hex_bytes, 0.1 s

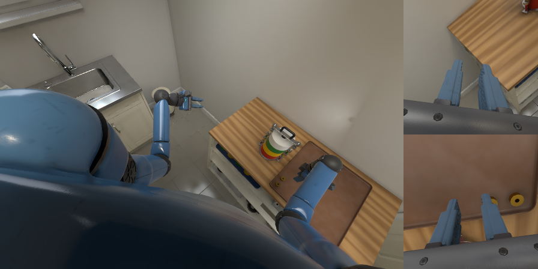R 536 806 199, 0 100 0, -76 0 -65, 31. L -8 615 563, 82 50 29, -3 53 -85, 26. Base. Camera 1754, 0 86 50, 100 0 0

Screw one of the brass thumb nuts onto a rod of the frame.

800800800800800800AAB800800800800800800B9B76F8BD7FE
